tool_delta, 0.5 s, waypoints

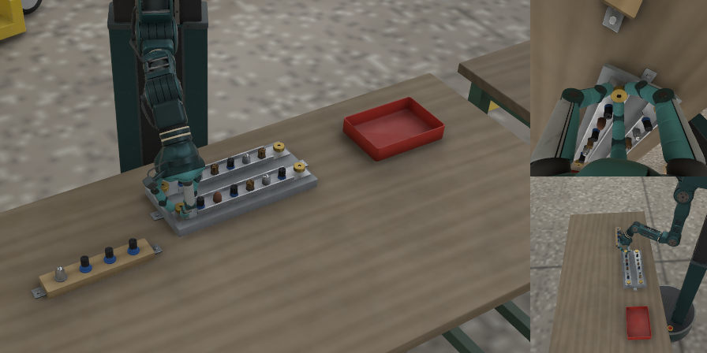R -127 1182 1368, 0 100 0, -45 0 89, 22, tips 0 -18 153, 17 10 153, -17 10 153. Base. Camera 1229, 2 63 78, 100 -4 0

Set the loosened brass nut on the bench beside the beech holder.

R500501501499500402482t500513493i485491491m517490491 B500500500
